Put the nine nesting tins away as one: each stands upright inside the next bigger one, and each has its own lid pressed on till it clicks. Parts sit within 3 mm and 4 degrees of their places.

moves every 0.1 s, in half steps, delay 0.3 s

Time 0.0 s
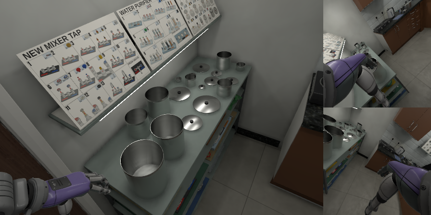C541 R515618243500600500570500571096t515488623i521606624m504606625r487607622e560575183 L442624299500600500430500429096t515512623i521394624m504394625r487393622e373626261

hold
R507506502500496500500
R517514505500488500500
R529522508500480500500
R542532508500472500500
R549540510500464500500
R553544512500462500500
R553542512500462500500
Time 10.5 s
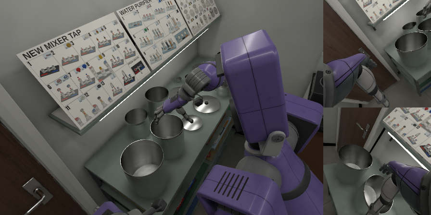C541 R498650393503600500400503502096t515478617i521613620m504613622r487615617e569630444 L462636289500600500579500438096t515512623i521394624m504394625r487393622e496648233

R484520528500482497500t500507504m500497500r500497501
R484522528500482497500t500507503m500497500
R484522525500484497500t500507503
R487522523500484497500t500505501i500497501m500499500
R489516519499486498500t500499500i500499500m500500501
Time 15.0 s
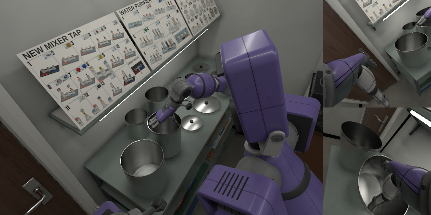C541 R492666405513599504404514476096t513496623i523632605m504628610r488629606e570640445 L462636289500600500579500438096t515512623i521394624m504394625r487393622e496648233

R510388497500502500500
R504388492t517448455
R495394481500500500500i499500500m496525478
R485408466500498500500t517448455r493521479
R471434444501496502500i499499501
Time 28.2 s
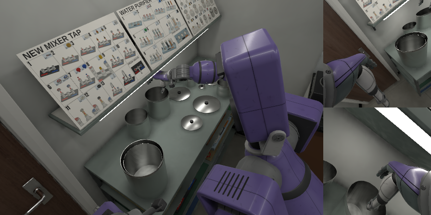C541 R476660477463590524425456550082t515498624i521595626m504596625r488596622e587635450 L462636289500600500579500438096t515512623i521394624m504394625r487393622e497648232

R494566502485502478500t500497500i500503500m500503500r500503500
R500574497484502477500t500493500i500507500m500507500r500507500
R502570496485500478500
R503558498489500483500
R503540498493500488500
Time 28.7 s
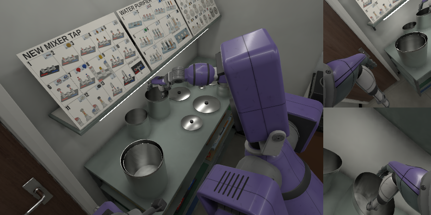C541 R475677478481597513419477554093t515493624i521601625m504601626r488601622e579637448 L462636289500600500579500438096t515512623i521394624m504394625r487393622e497648232

R515518490493500488500
R528504480492500486500
R539496475489500483500
R540494473488500482500t501497499i500502499m500502500r500502500
R539496475488500484500t501489496i500507497m500508498r500508498
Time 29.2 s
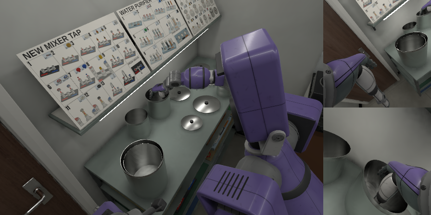C541 R479684474494600504417493555095t515492624i521602625m504603625r488603622e577638447 L462636289500600500579500438096t515512623i521394624m504394625r487393622e497648232

R532500479490500487500t500482491i500513493m500513494r500512495
R520500489495500491500t500477487i500514492m500512493r500513493
R506500495t501472484i500511493m499512493r499512493
Rt502468481m499515492r499512493
Rt504465479m499518490r499513493
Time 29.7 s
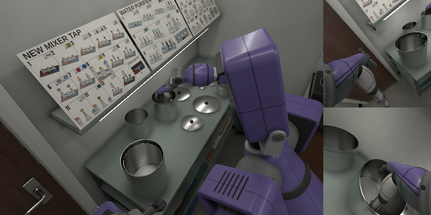C541 R488684469505600497417506556096t512494623i521614619m505608623r489609619e581636448 L462636289500600500579500438096t515512623i521394624m504394625r487393622e497648232

Rt507462477i501505497m499520489r498516491
Rt506470485i500501499m499513494r498512494
Rt505480493i500496502m499508498r498510496
Rt504490497i500491504m499504499r498509496
Rt504499499i500487505m500500499
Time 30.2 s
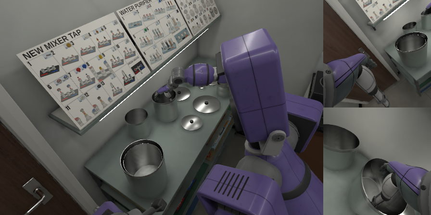C541 R488684469506600497417507555096t510497624i521618616m504610620r489612616e580636448 L462636289500600500579500438096t515512623i521394624m504394625r487393622e497648232

R500498500t503498499i500495502m500502499
R500492500t503489497i500502499m500504499r499507497
R500488500t502483496i500507498m500506499
R500484500t502479494i500507497m500505498
R500484500t503478494i500506498m500507498
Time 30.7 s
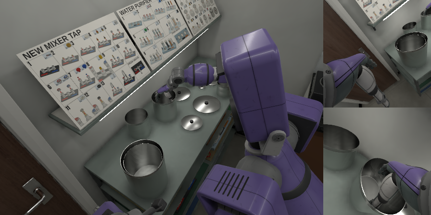C541 R488683469506600496417507555093t513503624i521609620m504612619r489614616e580636448 L462636289500600500579500438096t515512623i521394624m504394625r487393622e497648232

R500488500t503477493i500504498m500508497
Rt503476493i500503499
Rt503476492i500502499
hold
R499496498t503478492i500501499
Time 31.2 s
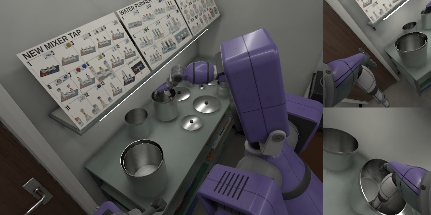C541 R488681469506600496417507555096t512498624i521617617m505611620r489612617e580635448 L462636289500600500579500438096t515512623i521394624m504394625r487393622e497648232

R501482492498498504500
R504468479497496505500m499510496
R508458458498494504500
R508452440500490503500
R510448423498486501500e517472502
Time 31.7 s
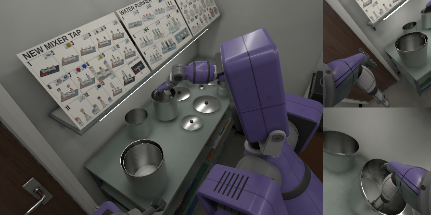C541 R488677467504600495416506554096t512496623i521618616m505611620r489612617e582634448 L462636289500600500579500438096t515512623i521394624m504394625r487393622e497648233

R510446413498486501500
R509442409500486500500t503478492
R508438410499484498500
R503438411499484498500
R501438415499486498500
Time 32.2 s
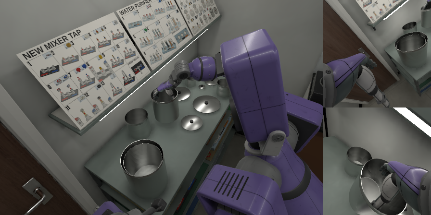C541 R491663446503600496410504544096t512497623i521618616m504611620r489613617e585627449 L462636289500600500579500438096t515512623i521394624m504394625r487393622e497648233

R499434412500486500500
R496432414500484500500
R491434415499484498500
R485432417497482500500e459454474
R478432418498482501500
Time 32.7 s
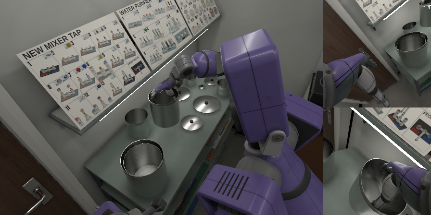C541 R491644420504600496404505529096t512497623i521618616m504611620r489613617e579618446 L462636289500600500579500438096t515512623i521394624m504394625r487393622e497648233

R472434417500482500500
R466444415500482500500
R460458411500482500500
R459476407500482500500
R458492403500482503500
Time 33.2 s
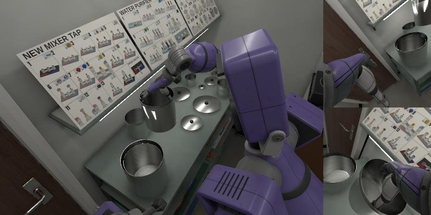C541 R484628397505600496401506513096t512497623i521618616m504611620r489613617e565607437 L462636289500600500579500438096t515512623i521394624m504394625r487393622e497648233

R457506404500484503500
R458512406500484500500
R463514415500484500500
R470514427498486501500
R478518446498490501500
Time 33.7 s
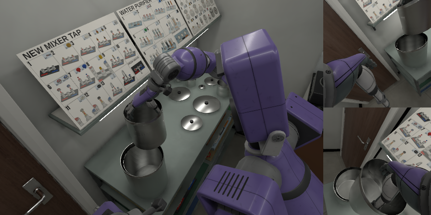C541 R473628373506600497400506498096t512497623i521618616m504611620r489613617e548603422 L462636289500600500579500438096t515512623i521394624m504394625r487393622e497648233

R485518468500492503500
R494510487
R499502496
hold
hold
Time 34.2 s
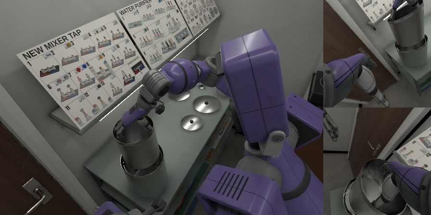C541 R468632360505600497401505489096t512497623i521618616m504611620r489613617e541605415 L462636289500600500579500438096t515512623i521394624m504394625r487393622e497648233

R500514500e502500503
R500528500501500502500
R500532500
R500530500
R500526500
R500520500
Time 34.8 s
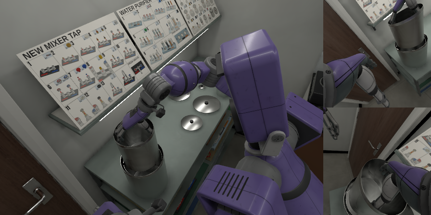C541 R468637360504600498401504489096t512497623i521618616m504611620r489613617e541607416 L462636289500600500579500438096t515512623i521394624m504394625r487393622e496648233

hold
R500502500
hold
hold
R500516500
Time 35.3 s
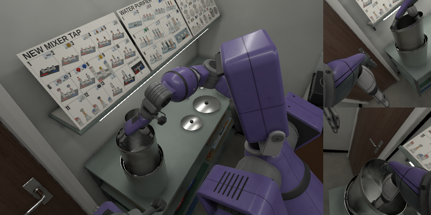C541 R468642360504600498401504489096t512497623i521618616m504611620r489613617e541609417 L462636289500600500579500438096t515512623i521394624m504394625r487393622e496648233

R500536500
R501556502
R500572500
R500586500
R500596500
